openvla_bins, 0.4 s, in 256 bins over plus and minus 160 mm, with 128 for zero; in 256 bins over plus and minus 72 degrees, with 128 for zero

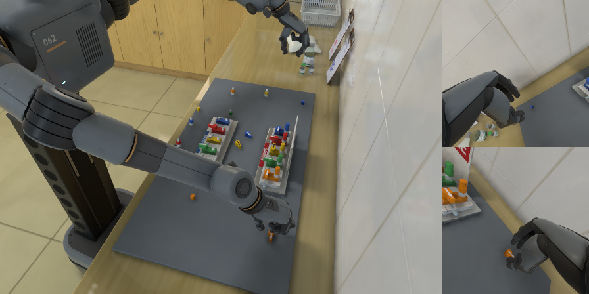R 131 208 799, 0 73 69, 100 -1 2, 29, tips 17 24 124, 26 70 125, 6 69 124, -13 40 67. L 257 -345 1095, 0 72 69, -98 -14 14, 30, tips 17 -24 123, 26 -70 125, 6 -70 125, -13 -40 67. Base. Camera 755, 0 -72 -69

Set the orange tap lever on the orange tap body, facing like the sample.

129 130 130 128 128 128 78 128 128 128 128 128 128 128 128 128 128 128 128 128 128 128 128 128 128 80 128 128 128 128 128 128 128 128 128 128 128 128 128 128 128
